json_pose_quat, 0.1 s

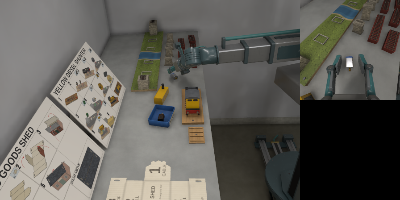R 340 656 54, 76 15 -63, 19 -98 0, 45. Base. Camera -877 982 767, 81 -12 -58, -21 -97 -9
{"arm": {"position": [0.340, 0.656, 0.054], "rotation": [0.042, -0.899, -0.088, -0.427], "gripper": 0.045}, "base": [0.000, 0.000, 0.000]}

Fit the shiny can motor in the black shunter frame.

{"arm": {"position": [0.345, 0.659, 0.031]}}
